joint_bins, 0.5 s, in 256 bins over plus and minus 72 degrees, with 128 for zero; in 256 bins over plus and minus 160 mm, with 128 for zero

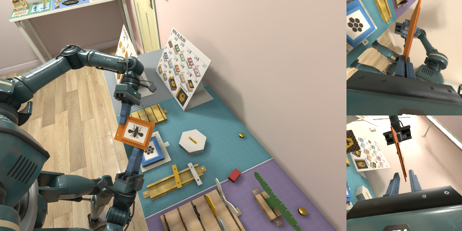R joints 12 46 -51 118 53 35 71, 419 -79 170, 61 60 52, -37 -36 86, 26. L joints 88 38 -87 89 -32 77 3, 410 37 212, -49 -72 -49, -37 -34 86, 2. Torso joints 355. Base. Camera 434 -433 711, 22 62 -75, 91 -40 -7

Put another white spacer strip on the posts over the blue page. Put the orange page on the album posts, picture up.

132 122 130 127 131 121 125 60 128 128 128 128 128 128 128 0 128 128 128 128
